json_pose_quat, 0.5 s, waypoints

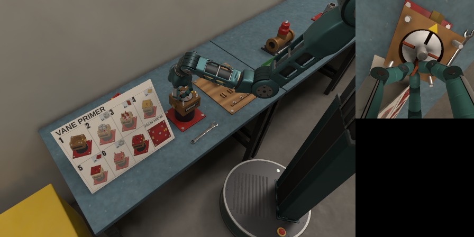R 548 -83 154, 1 -2 -100, -71 71 -2, 7, tips 0 -10 153, 11 6 151, -11 6 152. Base. Camera 395 659 950, 14 -60 -78, -98 -19 -2
{"arm": {"position": [0.548, -0.083, 0.154], "rotation": [0.002, -0.384, 0.923, -0.012], "gripper": 0.007, "thumb": [0.000, -0.010, 0.153], "index": [0.011, 0.006, 0.151], "middle": [-0.011, 0.006, 0.152]}, "base": [0.000, 0.000, 0.000]}

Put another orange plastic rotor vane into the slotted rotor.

{"arm": {"position": [0.548, -0.083, 0.148], "gripper": 0.000, "thumb": [-0.001, -0.001, 0.149], "index": [0.012, 0.003, 0.151], "middle": [-0.006, 0.000, 0.149]}}
